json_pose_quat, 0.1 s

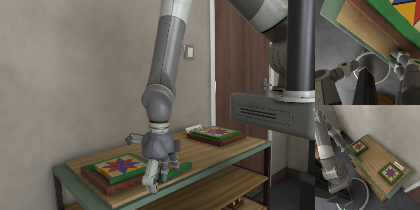R 213 387 837, 5 5 -100, 75 -66 0, 86, tips 0 -35 157, 30 75 178, 0 75 178, -30 124 157. Base. Camera -400 635 1182, 91 -39 -14, -40 -92 -5
{"arm": {"position": [0.213, 0.387, 0.837], "rotation": [0.013, -0.910, -0.413, -0.031], "gripper": 0.086, "thumb": [0.000, -0.035, 0.157], "index": [0.030, 0.075, 0.178], "middle": [0.000, 0.075, 0.178], "ring": [-0.030, 0.124, 0.157]}, "base": [0.000, 0.000, 0.000]}

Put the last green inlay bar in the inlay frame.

{"arm": {"gripper": 0.087, "index": [0.030, 0.074, 0.178]}}
